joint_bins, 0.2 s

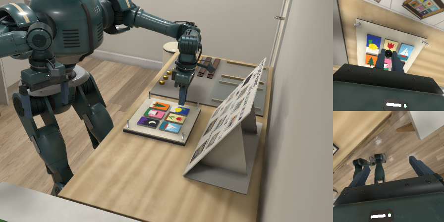R joints 87 76 -69 130 -80 104 -125, 327 -302 975, 0 -1 -100, 0 -100 1, 110. L joints 76 31 -70 91 79 -103 82, 492 135 900, -1 1 -100, 42 -91 -1, 19. Torso joints 330. Base. Camera 1136 -782 1504, -53 68 -51, 76 64 7

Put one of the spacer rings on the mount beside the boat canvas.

128 128 128 128 128 128 128 255 135 97 125 86 122 131 117 0 128 128 128 128
